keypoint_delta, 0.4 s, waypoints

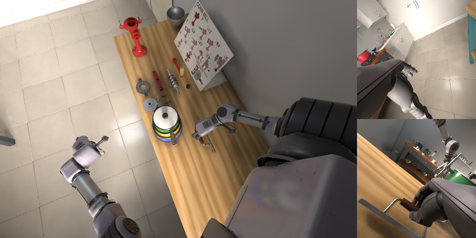R 114 916 226, -18 98 -8, -89 -19 -40, 15, tips 15 31 124, 22 61 125, 5 60 125, -12 43 56, -28 40 51. L -412 847 159, 0 100 0, 84 0 -54, 96, tips 15 12 123, 26 -105 124, 5 -106 125, -16 -106 122, -40 -102 103. Base. Camera 971, 0 94 33, 100 0 0

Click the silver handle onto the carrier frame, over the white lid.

R506504458424478465454472479t502517494i499492497m500492497r500499500l500500501 L500500500 B500500500
